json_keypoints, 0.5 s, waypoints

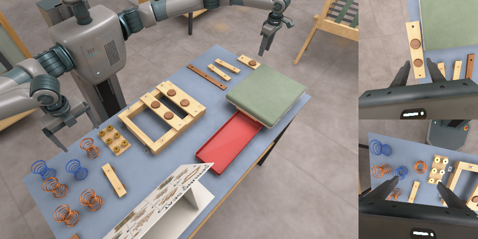R 434 -339 1052, 0 0 -100, 0 100 0, 128. L 660 651 991, 0 0 -100, -3 -100 0, 54. Base. Camera 1018 -389 1771, -41 41 -82, 73 68 -2
{"right": {"points": [434.2, -338.5, 1172.5, 434.0, -412.6, 1052.5, 434.0, -264.6, 1052.4]}, "left": {"points": [659.4, 650.9, 1111.5, 658.7, 614.4, 991.4, 660.6, 688.1, 991.6]}, "base": [0.0, 0.0, 0.000]}

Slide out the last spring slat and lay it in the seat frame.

{"right": {"points": [434.0, -338.7, 1172.4, 433.9, -412.7, 1052.4, 433.9, -264.7, 1052.4]}, "left": {"points": [662.4, 657.8, 993.6, 661.1, 609.7, 873.6, 664.6, 705.9, 873.7]}}
